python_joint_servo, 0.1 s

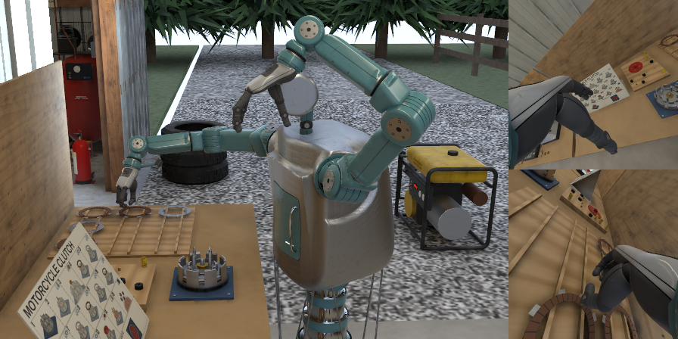R joints 78 67 -70 62 121 -67 -67, 547 -465 63, 5 6 -100, 62 78 8, 10, tips 18 29 106, 18 64 108, 7 43 74. L joints 22 130 42 101 -52 93 -145, 325 306 496, 0 0 -100, -100 0 0, 96, tips 15 12 123, 21 -106 124, 4 -106 125. Torso joints 273. Base. Camera 777 1563 776, -31 -91 -28, -95 33 0
right.servo_j([1.360, 1.171, -1.226, 1.077, 2.104, -1.163, -1.178])
right.gripper.move(0.010)
right.move_thumb(0.018, 0.029, 0.106)
right.move_index(0.018, 0.064, 0.108)
right.move_middle(0.007, 0.043, 0.074)
left.servo_j([0.384, 2.268, 0.735, 1.759, -0.914, 1.630, -2.538])
left.gripper.move(0.096)
left.move_thumb(0.015, 0.012, 0.123)
left.move_index(0.021, -0.106, 0.124)
left.move_middle(0.004, -0.106, 0.125)
torso.move(0.273)
base.move(0.000, 0.000, 0.000)

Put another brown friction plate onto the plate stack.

right.servo_j([1.366, 1.131, -1.210, 0.942, 2.106, -1.215, -1.247])
right.move_thumb(0.017, 0.029, 0.107)
right.move_middle(0.007, 0.043, 0.073)
left.servo_j([0.385, 2.267, 0.735, 1.759, -0.914, 1.631, -2.538])
